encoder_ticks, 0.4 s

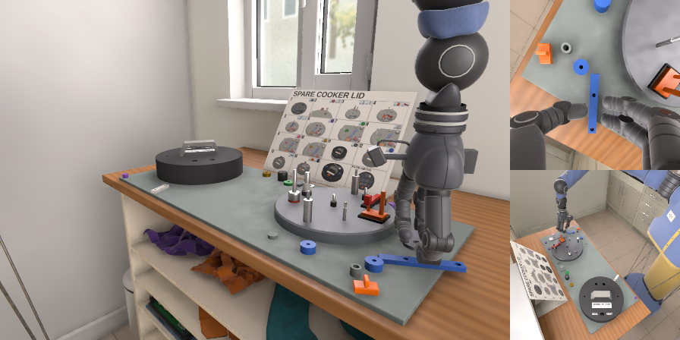R joints 107 55 -121 99 -68 7 84, 769 -434 37, 4 4 -100, 64 77 6, 20, tips 0 -23 158, 15 20 160, -15 20 160. Torso joints 717. Base. Camera 362 -701 278, 43 86 -27, 89 -45 -1
3267,2669,670,3180,1270,2125,3000,20,0,-23,158,15,20,160,-15,20,160,717,0,0,2048

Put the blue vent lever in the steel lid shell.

3258,2664,654,3175,1292,2120,2994,20,0,-22,159,15,21,160,-15,21,160,717,0,0,2048
